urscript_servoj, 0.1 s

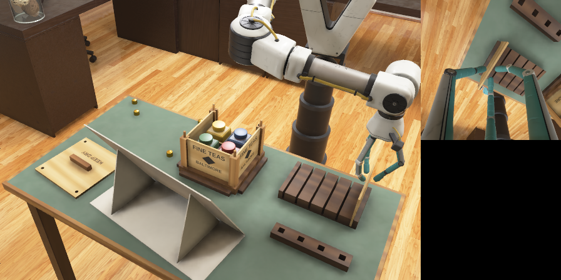R joints 81 -5 -95 81 -98 85 4, 385 217 936, -1 0 -100, -12 -99 0, 25, tips 0 -19 199, 16 9 199, -16 9 200. Torso joints 438. Base. Camera 1285 149 1691, -71 -32 -62, -41 91 0
servoj([1.4203, -0.0842, -1.6542, 1.4185, -1.7136, 1.4805, 0.0660])
rq_move(219)
set_thumb([0.000, -0.019, 0.199])
set_index([0.016, 0.009, 0.199])
set_middle([-0.016, 0.009, 0.200])
set_torso([0.438])
set_base([0.000, 0.000, 0.0000])

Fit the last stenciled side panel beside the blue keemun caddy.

servoj([1.4129, -0.0823, -1.6596, 1.4172, -1.7210, 1.4720, 0.0658])
set_thumb([0.000, -0.019, 0.200])
set_index([0.016, 0.009, 0.200])
